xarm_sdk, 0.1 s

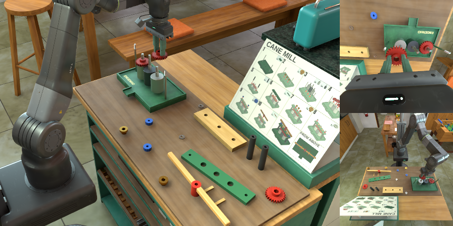R 613 191 242, 0 0 -100, -14 99 0, 27. Base. Camera -90 -961 1019, 43 65 -63, 84 -54 1
arm.set_servo_cartesian([613.0, 191.2, 241.6, -179.8, -0.1, -171.9])
arm.set_gripper_position(210)
base.move(0.0, 0.0, 0.0)

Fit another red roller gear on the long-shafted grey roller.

arm.set_servo_cartesian([612.1, 241.9, 235.6, -180.2, 0.3, -171.3])
arm.set_gripper_position(0)
base.move(0.0, 0.1, 0.0)
